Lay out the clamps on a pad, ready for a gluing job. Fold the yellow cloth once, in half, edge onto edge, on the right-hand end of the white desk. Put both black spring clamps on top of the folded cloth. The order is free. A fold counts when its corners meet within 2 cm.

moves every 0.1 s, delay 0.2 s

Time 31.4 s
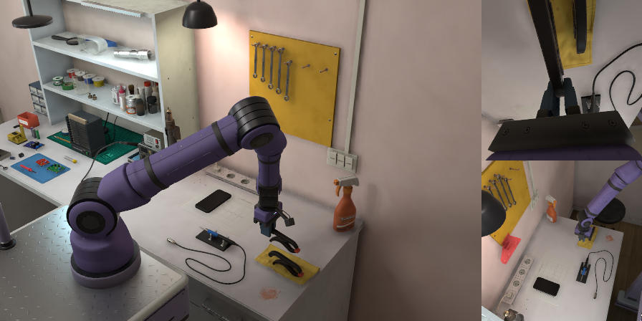C531 R520775585500600500438500422011e507639527

hold
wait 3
R498498501
hold
R498498501
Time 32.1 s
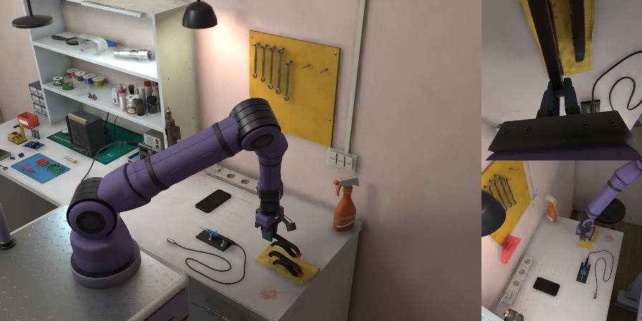C531 R521776584500600500438500422011e507640527

hold
hold
R499513500
R499526500
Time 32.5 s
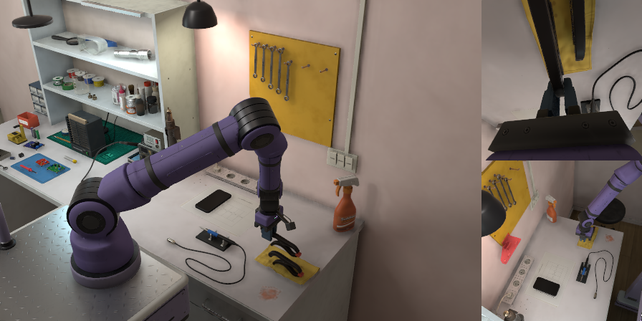C531 R520776585500600500438500422011e507640528

R499525500
R499514499
R499506499
hold
